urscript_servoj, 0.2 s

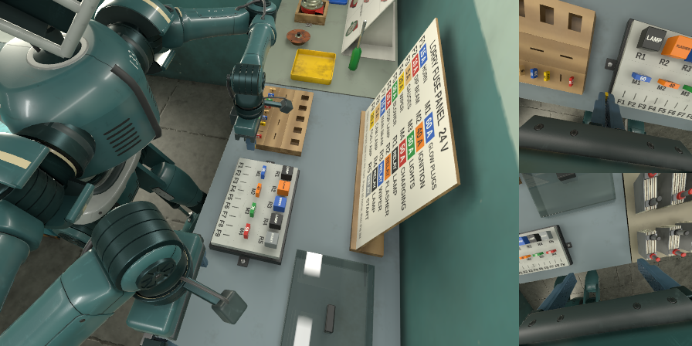R joints 107 73 -77 120 -71 112 -129, 342 -318 250, 0 0 -100, 0 -100 0, 110. L joints 77 41 -79 129 -96 98 -94, 330 121 81, 0 0 -100, -2 -100 0, 4. Torso joints 368. Base. Camera 472 -401 726, -13 55 -82, 98 21 -2
servoj([1.8619, 1.2727, -1.3436, 2.0861, -1.2320, 1.9570, -2.2529]) # right
rq_move(0) # right
servoj([1.3409, 0.7114, -1.3821, 2.2461, -1.6840, 1.7089, -1.6482]) # left
rq_move(246) # left
set_torso([0.368])
set_base([0.000, 0.000, 0.0000])

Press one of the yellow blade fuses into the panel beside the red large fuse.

servoj([1.8625, 1.2733, -1.3429, 2.0856, -1.2309, 1.9572, -2.2534]) # right
servoj([1.3489, 0.5161, -1.4041, 2.1648, -1.7017, 1.7191, -1.5362]) # left
rq_move(255) # left
set_base([0.000, 0.000, -0.0001])
